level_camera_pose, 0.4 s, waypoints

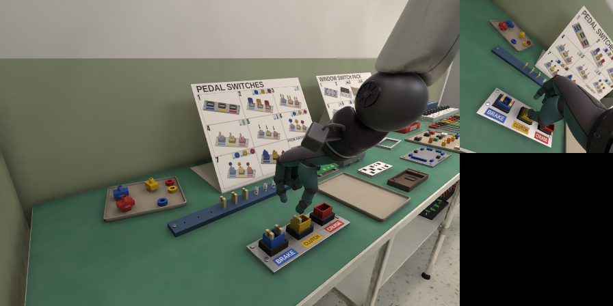R 117 253 397, -2 100 2, -57 -3 82, 13, tips 16 27 124, 15 67 125, 6 43 73, -10 40 64, -22 40 58. Base. Camera 330, 0 36 93, 100 0 0
R529563349498600502443497582013t500500500i500500500m500500500r500500500l500500500 B500500500

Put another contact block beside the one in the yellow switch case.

R499563367499600502442498582013m500500502r500500502l501499502
